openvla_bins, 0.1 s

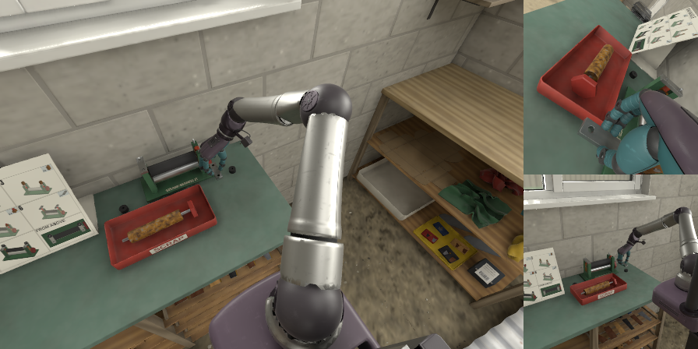R -164 -18 891, -2 64 77, -88 35 -32, 19, tips 15 30 124, 24 64 125, 6 64 125, -10 42 56, -22 41 51. Base. Camera 803, 0 -63 -78

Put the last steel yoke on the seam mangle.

119 114 129 128 128 128 12 128 128 128 128 128 128 128 128 128 128 128 128 128 128 128 128 128 128
